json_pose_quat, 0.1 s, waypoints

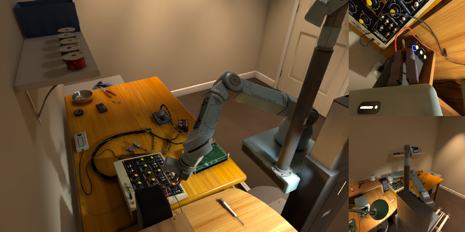R 17 660 171, 17 31 -94, -49 -80 -35, 7. Camera -519 902 896, 74 -33 -58, -42 -91 -2
{"arm": {"position": [0.017, 0.660, 0.171], "rotation": [0.174, -0.947, 0.268, -0.041], "gripper": 0.007}}

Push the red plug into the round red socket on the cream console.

{"arm": {"position": [0.026, 0.683, 0.171], "rotation": [0.193, -0.912, 0.363, 0.021], "gripper": 0.000}}
